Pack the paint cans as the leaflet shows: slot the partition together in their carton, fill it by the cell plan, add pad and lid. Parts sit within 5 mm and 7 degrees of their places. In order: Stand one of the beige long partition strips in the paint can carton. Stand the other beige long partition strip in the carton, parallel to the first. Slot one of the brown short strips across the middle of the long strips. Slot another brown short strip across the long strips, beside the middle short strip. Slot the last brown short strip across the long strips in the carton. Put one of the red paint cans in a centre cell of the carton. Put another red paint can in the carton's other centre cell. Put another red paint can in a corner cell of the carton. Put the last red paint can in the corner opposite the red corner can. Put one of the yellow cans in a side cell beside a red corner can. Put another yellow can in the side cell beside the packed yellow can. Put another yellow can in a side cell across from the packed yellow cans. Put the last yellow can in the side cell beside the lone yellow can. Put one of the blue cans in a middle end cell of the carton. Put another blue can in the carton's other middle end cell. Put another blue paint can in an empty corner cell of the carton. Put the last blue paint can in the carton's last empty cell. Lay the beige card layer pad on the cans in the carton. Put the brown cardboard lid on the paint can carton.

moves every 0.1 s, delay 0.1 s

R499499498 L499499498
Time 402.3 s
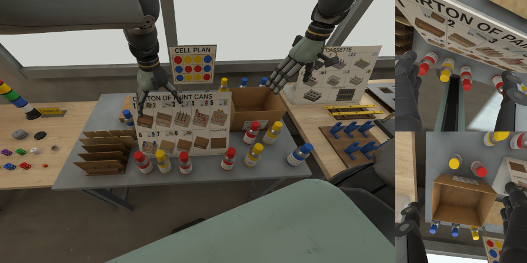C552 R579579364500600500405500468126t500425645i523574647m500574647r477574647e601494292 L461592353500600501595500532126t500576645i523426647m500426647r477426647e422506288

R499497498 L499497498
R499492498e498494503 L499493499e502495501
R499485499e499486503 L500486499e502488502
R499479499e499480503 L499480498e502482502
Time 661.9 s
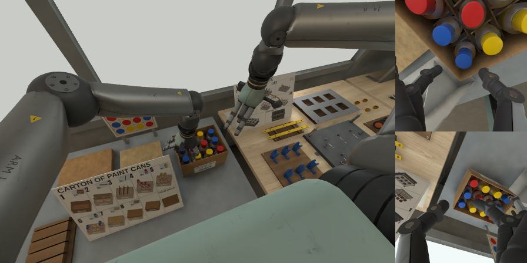C552 R542607349500600500434500425037t500472645i523602629m500526647r477600632e603520312 L481652335488599497592509462069t500543649i523407637m500457651r477407637e435545302

Lt500525496i500515507m500476496r500514507
Lt500515496
Lt500509497
hold
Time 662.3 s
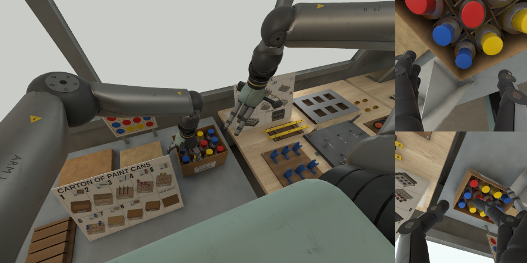C552 R542607349500600500434500425037t500472645i523602629m500526647r477600632e603520312 L481652335488599497592509462126t500573646i523425646m500427647r477425646e435545302

Rt500498501i500499501m500503501r500503498 Lt500502499
Rt500486504i500492506m500514503r500496503
Rt500473504i500482512m500526503r500485510
Rt500461501i500476515m500539500r500476514
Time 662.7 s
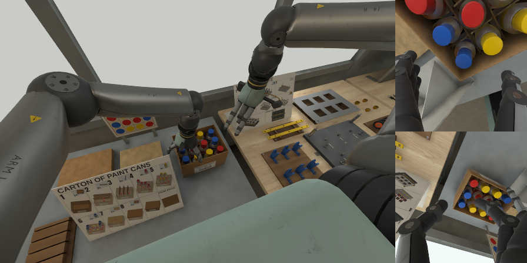C552 R542607349500600500434500425050t500466647i523599632m500533649r477599633e603520312 L481652335488599497592509462126t500575645i523426647m500427647r477425647e435545302

Rt500465497i500479512m500536497r500478512
Rt500475496i500486507
hold
Rt500491497
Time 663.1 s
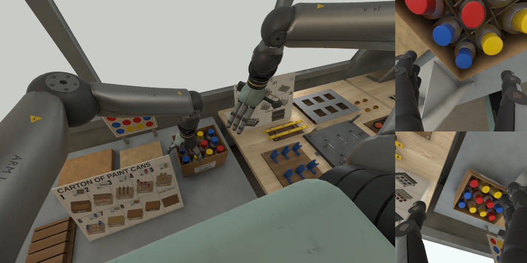C552 R542607349500600500434500425124t500430647i523576646m500572647r477576646e603520312 L481652335488599497592509462126t500575645i523426647m500427647r477425647e435545302

hold
R492501500t500501499i500496500m500496500r500496500 L491498500500499499500
R480505502t500506499i500492500m500493500r500492500 L477496502500496498500
R465510505t500510500i500490500m500490500r500490500 L460495505500492497500
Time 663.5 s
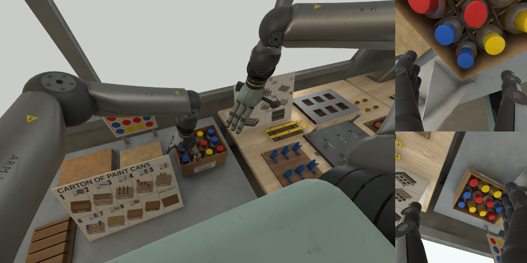C552 R540608350500600500434500425126t500426645i523572646m500571647r477572647e602520313 L478652336489599497593509463126t500575645i523426647m500427647r477425647e432545302

R453513508t500511500i500489500m500490500r500489500 L445494507500489497500
R445515509t500509500i500489500m500489500r500489500 L436493509500486496500
R444516509t500508500i500489500m500489500r500489500e447499526 L436493509501484495500
R445516509t500506500i500489500m500489500r500489500e445502523 L438493508501482494500
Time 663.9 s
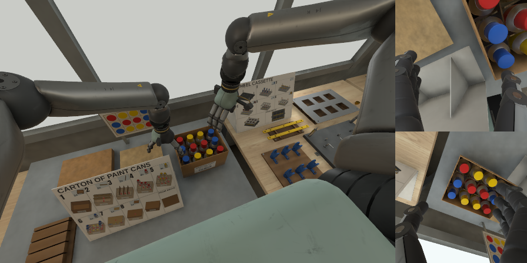C552 R520614354501600500434500425103t500438645i523559647m500558647r477559647e586518324 L456649340496600495598503481126t500575645i523426647m500427647r477425647e414543298

R445517509t500506500i500495500m500496500r500495500e444506520 L437492508502481494500
R444517509t500507499i500495500m500496500r500495500e443510517 L436492508502482495500
R444516509t500508499i500497500m500497500r500496500e443512513 L437492508502483495500
R445516509t500498500i500498500m500499500r500498500e442515510 L437492508502483495500
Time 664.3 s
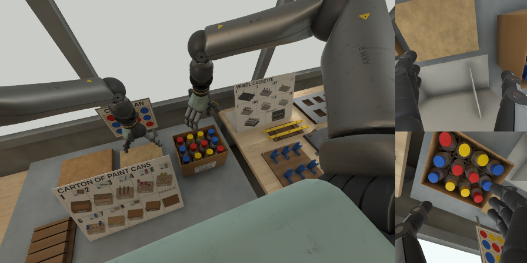C552 R496622359501600500434500425089t500445645i523551646m500551647r477551647e563520333 L429646344505600498600495508126t500575645i523426647m500427647r477425647e392542289

R444517509t500502500i500495500m500495500r500495500e441517506 L437493508502484496500
R445516509t500499500i500499500m500498500r500499500e440518501 L446494507502488497500
R445517510t500505500e439521496 L459495505502492498500
R447517510500500501500t500506500i500498500m500498500r500498500e438523491 L476496503501496499500
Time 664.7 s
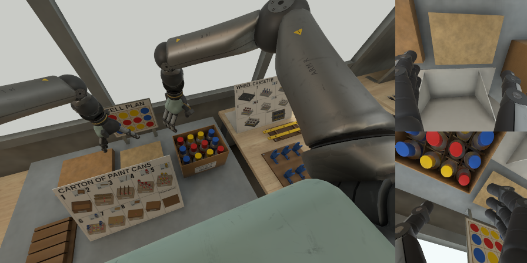C552 R472630365501600500434500425084t500446645i523547646m500548647r477547647e538527336 L404644349512599503595488528126t500575645i523426647m500427647r477425647e380543280

R449516509t500502500i500501500m500501500r500501500 L491497501501498500500
R456514509t500502500i500499500m500499500r500499500
R466511506i500501500m500501500r500501500
R480505504
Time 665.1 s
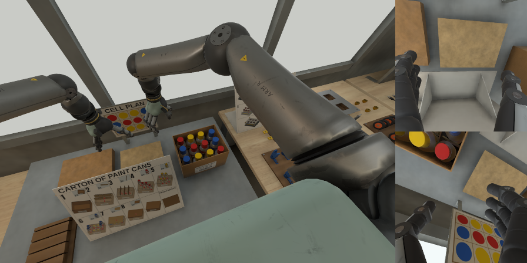C552 R451637369500600499434500424080t500449645i523547647m500547647r477547647e513537330 L400643349512599504594487531126t500575645i523426647m500427647r477425647e378543278

R494501501
hold
R503499499
hold
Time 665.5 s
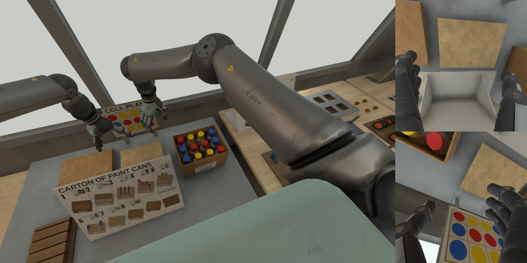C552 R447638370500600500434500425080t500450645i523548646m500548647r477547647e506540328 L400643350512599504594487530126t500575645i523426647m500427647r477425647e378543278

hold
hold
R502499499 L502499499
hold
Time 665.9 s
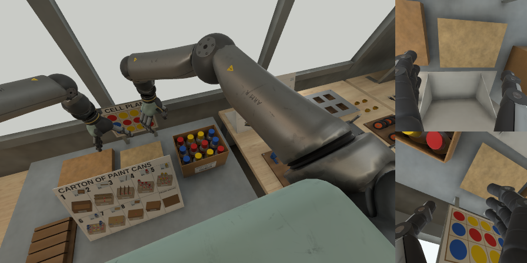C552 R447638370500600500434500424080t500450645i523548646m500548647r477547647e506540328 L400643350512599504594487531126t500575645i523426647m500427647r477425647e378543278

hold
hold
hold
hold
R502503499e495507498 L501503499e505505504
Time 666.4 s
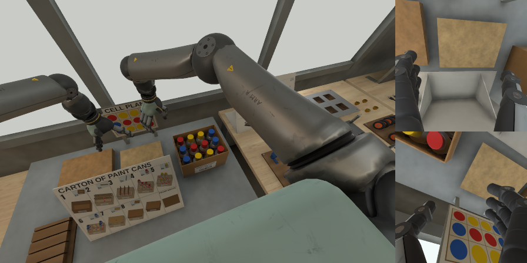C552 R447638370500600500434500425080t500450645i523548646m500548647r477547647e506540328 L400643350512599504594487530126t500575645i523426647m500427647r477425647e378543278

R502509499e495513498 L501509499e505511504
R502516498e496519498 L502515499e504518504
R502521498e495523497 L502521499e505522504
R502521499e496524498 L501521499e504523503
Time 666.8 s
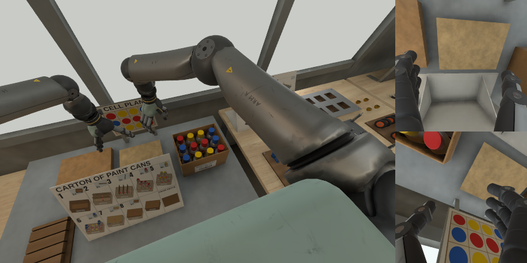C552 R447639370500600500434500425080t500450645i523548646m500548647r477547647e505540328 L400645350512599504594488530126t500575645i523426647m500427647r477425647e378543278

R502520499e496525498 L501520499e504522503
R502518499e496523498 L501518498e504521503
R502515498e496520498 L502515498e504518503
R502515498e496519498 L501515498e504518503
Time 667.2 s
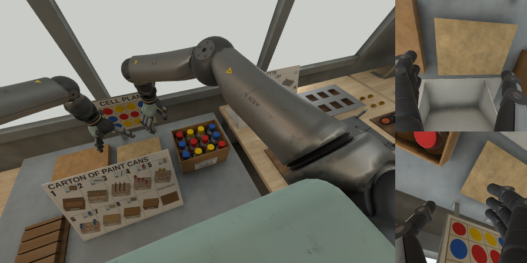C552 R447640370500600500434500425080t500450645i523548646m500548647r477547647e505541327 L400646350512599504594488530126t500575645i523426647m500427647r477425647e378543278

R502514498e496519498 L501514499e504517503
R502513499e496518498 L501513499e504517503
R502513499e496517497 L502512499e504516503
R502517499e496521498 L502516499e504520503
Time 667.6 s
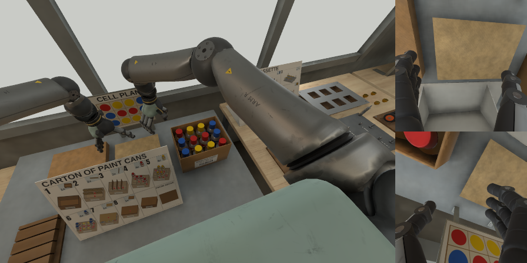C552 R447640370500600500434500425080t500450645i523548646m500548647r477547647e505541328 L400646350512599504594488530126t500575645i523426647m500427647r477425647e378543279

R502516498e497521498 L501516499e504520503
R502517499e497522498 L501518499e504521503
R502520499e496525498 L502520499e504523503
R502521499e496524498 L501520499e504523503
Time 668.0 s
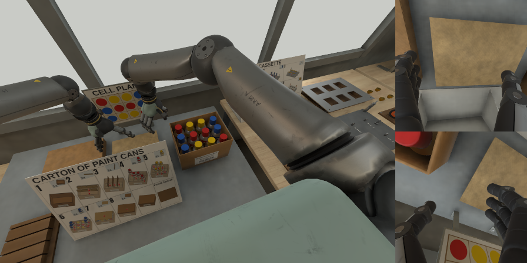C552 R447639370500600500434500425080t500450645i523548646m500548647r477547647e505540328 L400645350512599504594487530126t500575645i523426647m500427647r477425647e378542279

R502517499e497522498 L501516499e503521503
R502511498e497518498 L501511499e503517502
R502504499 L501504499e504509503
Le502504502
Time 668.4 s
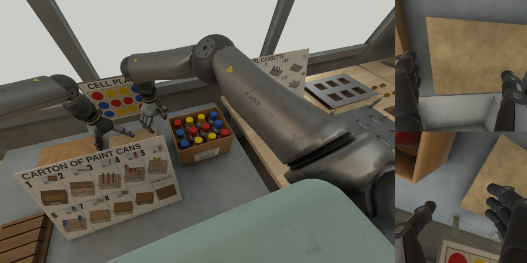C552 R447638370500600500434500424080t500450645i523548646m500548647r477547647e505540327 L400644350512599504594487531126t500575645i523426647m500427647r477425647e378542278

hold
hold
hold
R502503499500490500500
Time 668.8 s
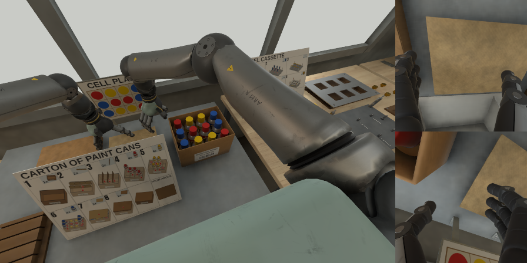C552 R447638370500600500434500425080t500450645i523548646m500548647r477547647e505540328 L400643350512599504594487531126t500575645i523426647m500427647r477425647e378543278

R502506498500478500500e495507498
R502507498500468500500e494510497
R502507499500463501500e496509498
R502508499500460501500e497510499
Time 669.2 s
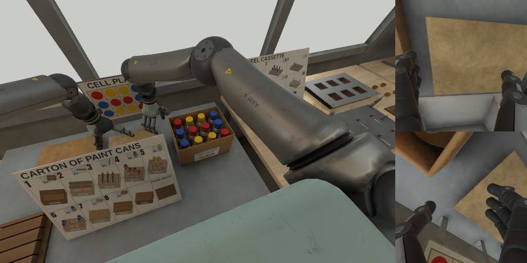C552 R447640370500600500465500406080t500450645i523548646m500548647r477548647e505541327 L400643350512599504594487530126t500575645i523426647m500427647r477425647e378543278

R502508499500460501500e496510498
R501508498500460500500e493513498
R501506499500462500500e492509496
R502507498500468500500e494510497
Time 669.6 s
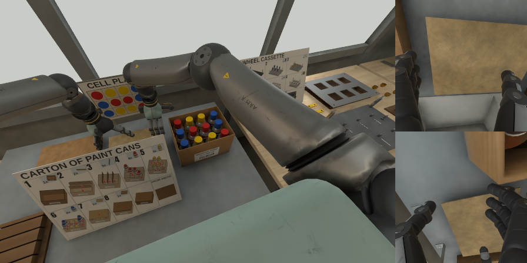C552 R447644370500600499524499403080t500450645i523548646m500548647r477548647e504544327 L400643350512599504594487530126t500575645i523426647m500427647r477425647e378543278

R502505499500476500500
R502504499500486500500
hold
hold
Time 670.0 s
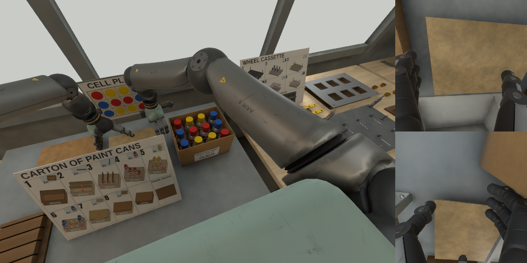C552 R447646370501600499552499415080t500450645i523548646m500548647r477548647e503547327 L400643350512599504594487531126t500575645i523426647m500427647r477425647e378543278

hold
R503507498 L504508498
R504515497 L507516496
R505518497e498520500 L506519496
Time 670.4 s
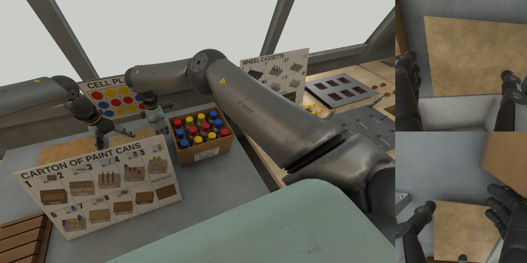C552 R447649370501600499552499415080t500450645i523548646m500548647r477548647e503547327 L401646350512599504594487530126t500575645i523426647m500427647r477425647e378544279

R504516497 L504517498
R502515497 L503514499
R500511498 L503511499
R499507497 L504506499
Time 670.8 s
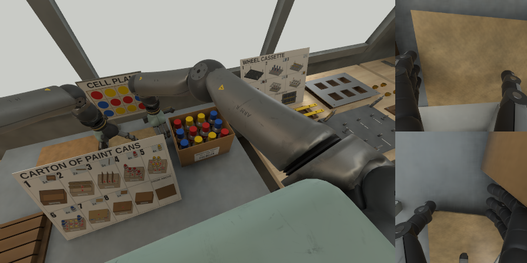C552 R448655369501600499552499414080t500450645i523548646m500548647r477548647e503553327 L402653349512599504594487530126t500575645i523426647m500427647r477425647e379548279

R498502498 L505501500
L505499500
hold
L503499500500500500500r500501500
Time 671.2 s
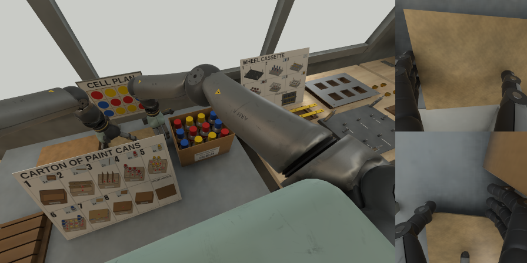C552 R447657369501600499552499414080t500450645i523548646m500548647r477548647e501555326 L403654349512599504594488531126t500575645i523425646m500425646r477425646e380549280

hold
R501497498 L502497500i500502501
R501487498 L502487500i500503501m500502501r500502501
R501475498t500500499 L502475500
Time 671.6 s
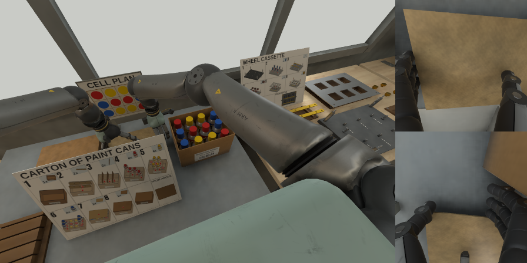C552 R447656369501600499552499414080t500450645i523548646m500548647r477548647e501555325 L403653349512599504594488531126t500575645i523424646m500425646r477425646e380549280

R501463498 L503462499m500503501
R501456497 L503454499i500503501r500503501
R501451498 L502450500
R501449498 L502449500m500503501
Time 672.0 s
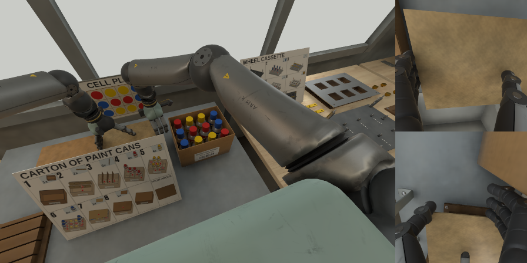C552 R447641369501600500552499414080t500451644i523548646m500548647r477548647e504545327 L403637349511599504594488531126t500575645i523425646m500425646r477426647e378541278

R501449498 L503449500i500503502
R504451498 L506451501i500503501
R515457501t500500501 L517457503e515472505
R527466504500499501500 L530465506i500504501e521473510
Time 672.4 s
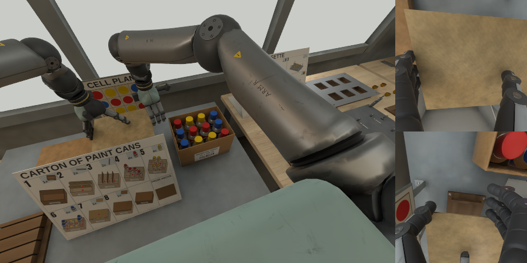C552 R448620370501600500552499414080t500451644i523548646m500548647r477548647e507532327 L404617349512599504594488531126t500576645i523426647m500426646r477426647e378530275

R540480507e535478511 L542479509
R547492509e539483511 L549492510m500503501
R548499509 L551499510500500500500
R547500509 L550500511
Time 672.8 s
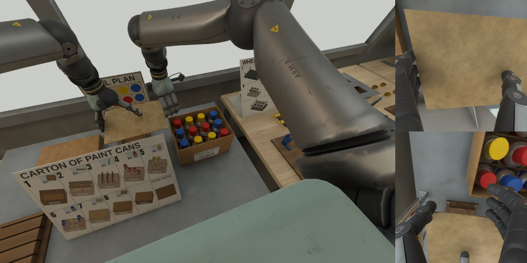C552 R464613373500600500552500415080t500451645i523548646m500548647r477548647e522523331 L421611353511599504594488531126t500576645i523426646m500426647r477426647e386523280

R547500509 L550500511
R547500508 L549500510
R548500508 L550500509
R548500508 L551500509500500500500
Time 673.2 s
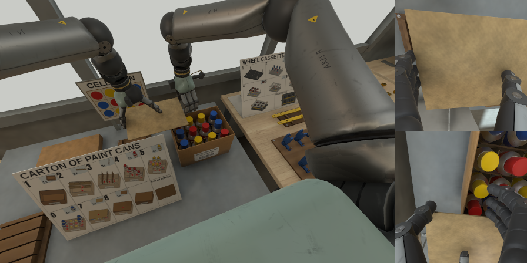C552 R485614377500600499552499415079t500451645i523548646m500548647r477548647e540520334 L441611357511599504594488531126t500576645i523426646m500426647r477426647e398524288

R547501507500499500500t500499500 L550500507
R547501504 L550501504i500503502
R547502499 L550503500501500499500
R546503494t500499499 L549504495
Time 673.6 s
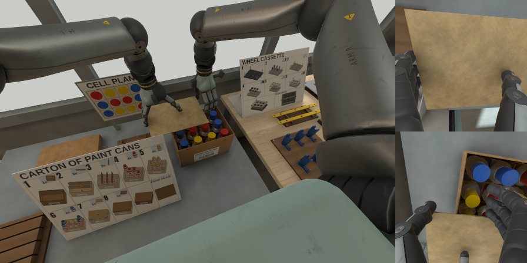C552 R505615380500600499552499415080t500450645i523548646m500548647r477548647e557520333 L462612359511599503594489532126t500576645i523426647m500426647r477426647e412526294

R545504489 L547504490
R541504485 L542504486
R532504486 L534503487
R522502489 L524502490m500502501
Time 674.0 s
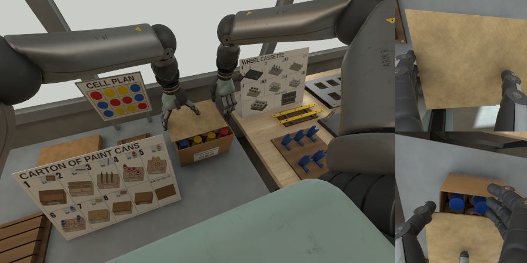C552 R524617376500600499552499415080t500450644i523548646m500548647r477548647e575521330 L480614355511599504594488532126t500575645i523426647m500426647r477426647e422528297

R510501493 L513501494i500504501
R502499496
hold
R498498498500499500500t500500501 L500499499i500504501
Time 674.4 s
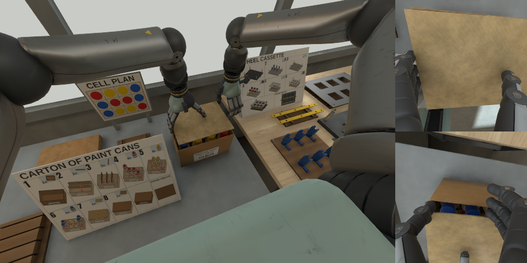C552 R528618374500600499552499415080t500450644i523548646m500548647r477548647e581522328 L485615354511599504594488532126t500575645i523426647m500426647r477426647e425529298

hold
L501499499500500500500
hold
hold
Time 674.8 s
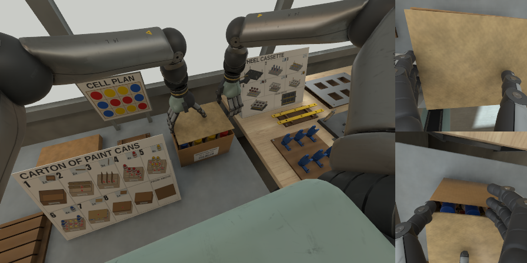C552 R529618374500600499553499415080t500450645i523548646m500548647r477548647e581522328 L485615353511599504594488532126t500575645i523426646m500426647r477426647e426529298

R498505496499500500500 L499505498
R497512494 L498511496500501499500
R497512494 L498512497
R498508496500500500500 L499508499r500501500
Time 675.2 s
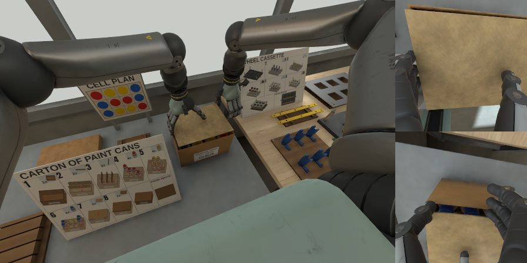C552 R528622373501600498553498415080t500450645i523548646m500548647r477548647e580523329 L485619353511599503594488532126t500575645i523426646m500426647r477426647e425530299

R498503498 L500504499
Rt500500499
Li500503501
Lr500501501
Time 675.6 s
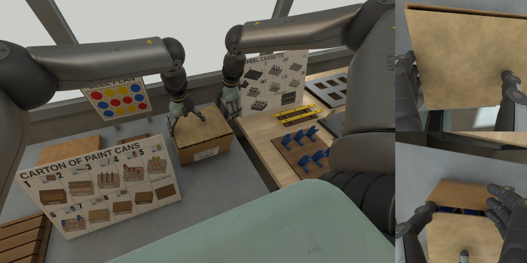C552 R528623373500600499552499415080t500451645i523548646m500548647r477548647e581524329 L484620353511599503594488532126t500575645i523426646m500426647r477426646e425532299

hold
R500502497t500499500 L501500499
R501502497499500500500 L502500499499501499500
Rr500499501
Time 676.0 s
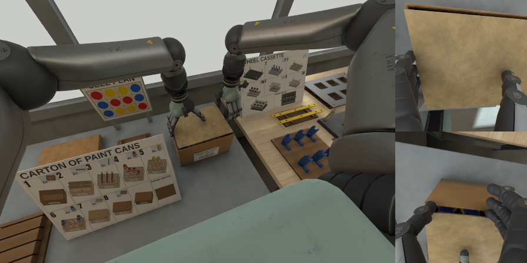C552 R528623373500600499552499415080t500450644i523548646m500548647r477548646e581524329 L485621353511599503594488532126t500575645i523426646m500426647r477425647e425532299

Rt500500501 L501500500i500504502r500502501
hold
hold
R501503498499500499500 L502500499m500504501r500503501
Li500505502
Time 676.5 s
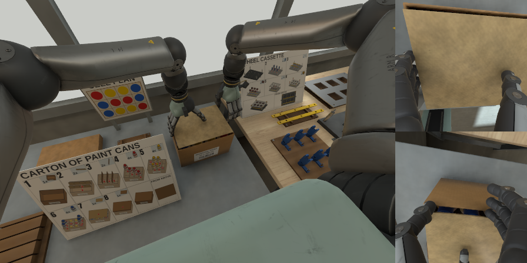C552 R528623373500600498552498415080t500450645i523548646m500548647r477547647e581524329 L485621353511599502594488531126t500575645i523425646m500425646r477425647e426532299

R502504497
hold
Rt500501501r500501500 Lm500504502r500503501
Rr500501499 Li500506503
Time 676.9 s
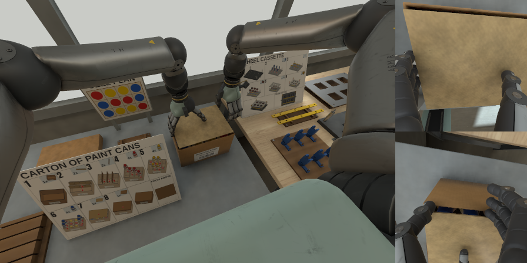C552 R529623373500600498552498415081t500449645i523548646m500548647r477547647e581524329 L485621353511599502594489531126t500575645i523425646m500426646r477426647e426532300

R501503498t500502500 L501500499
R504503499 L497500498
R508503500t500503500 L494500497i500506502
R507503500
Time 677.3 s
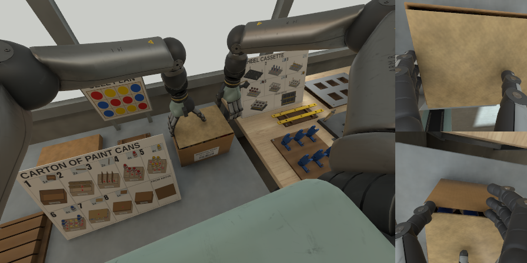C552 R530623373500600498553499415081t500449645i523548646m500548647r477548646e582525329 L484621353511599502594488531126t500575645i523427648m500428647r477427647e426532299

L497501498r500499500
R500500499t500501500 Li500502500m500500499r500498499
Rt500499500 Li500502500
Li500501500m500499500
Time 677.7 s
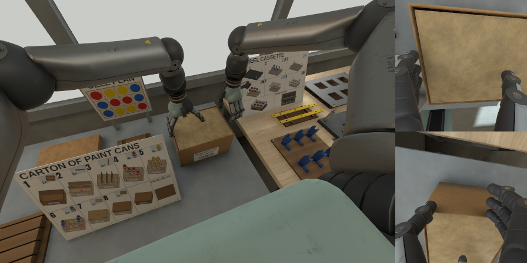C552 R531624373501600497552497415079t500451645i523548646m500548647r477548646e582525328 L483621352511599502594489531126t500575645i523429648m500429647r477427647e424532299

Lm500498500
R499499499 Li500499500m500498500
R498498499
Li500499500
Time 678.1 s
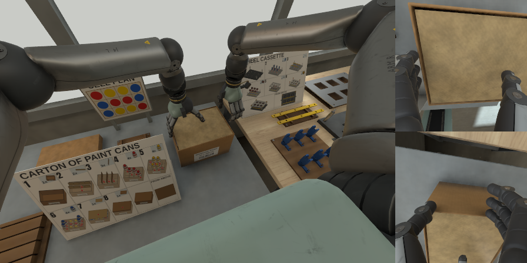C552 R531624373501600497552497415080t500451645i523548646m500548647r477548646e582525329 L483621352512599502594488531126t500575645i523428647m500427647r477426646e424532299

hold
R499499498
Li500499500
R499494498t500497500i500503500m500503500r500503500 L499494499
R499482498t500494500i500507500m500506500r500506500 L499482499
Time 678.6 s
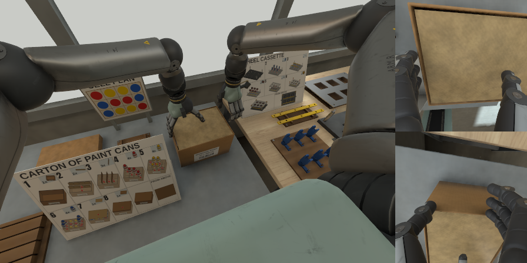C552 R531624373501600497552497415080t500451645i523548646m500548647r477548646e582525329 L483621352512599502594488531126t500575645i523427647m500426647r477426646e423532299

R493472496t500490500i500510500m500510500r500509500 L494475498
R479474490500501501500t500488500i500511500m500511500r500511500e487486500 L482478496
R463481485t500488500i500511500m500512500r500512500 L467488496500500499500e479484491
R449491481499501501500t500488500i500511500m500512500r500511501 L453501496e468489488
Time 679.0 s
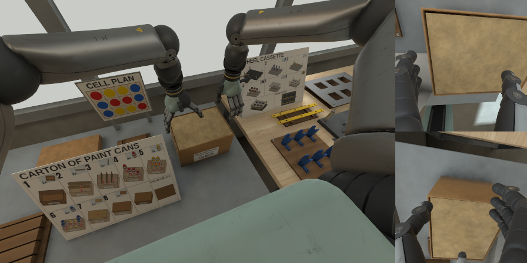C552 R526615372500600497552498414096t500443645i523557647m500556647r477556646e580520327 L480613352512599502594488531126t500575645i523426647m500426647r477426646e420527297

R441498479499501502500t500490500i500512500m500512500r500508501 L443510496501500498500e459499487
R439502479499501503500t500488500i500507501m500510500r500507501 L440514495e455507485
R440501482499501504500t500492500i500507500r500507500 L441514494501500499500e459508484
R439500485499501504500 L442513494501500499500e461512483
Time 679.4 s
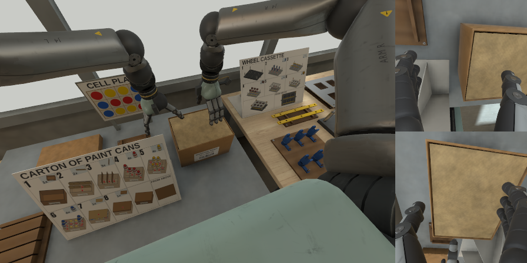C552 R503613364498600496550498414124t500430646i523571647m500572647r477569647e567519331 L458616351514599503594485531126t500576645i523426647m500426647r477426646e404525291

R438500490499501504500 L442513494501499498500
R437501495499502503500 L441514494
R437502500499502503500 L441514495501500499500
R438502504500501504500 L442514495501500498500
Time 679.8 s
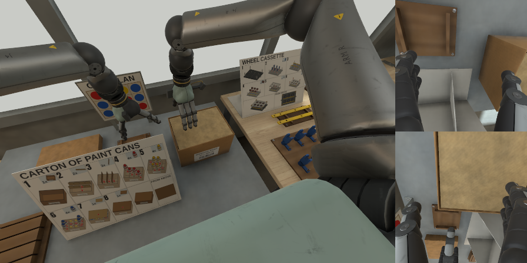C552 R476614361493600495549499413126t500425645i523574647m500574647r477574647e547521335 L433622350517599504593483531126t500576645i523426647m500426647r477426646e387529283

R441507508500501504500 L442514495
R444517508499501504500 L443513495501500499500
R452530507500501503500 L444513495501500499500
R465543506500501503500 L445513496501499499500
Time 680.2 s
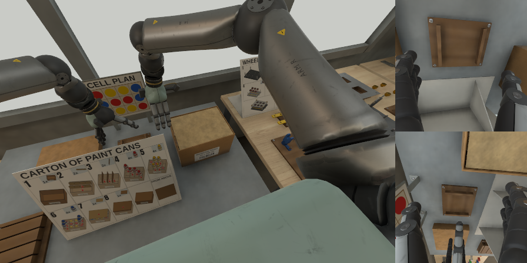C552 R450618364488599493547500412126t500425645i523574647m500574647r477574647e523528333 L407628349519598506593480531126t500576645i523426647m500426647r477426646e376533275

R479547504500501503500 L451511496
R492541502 L463508497501500500500
R500528500 L477505498
R503513500 L490501498
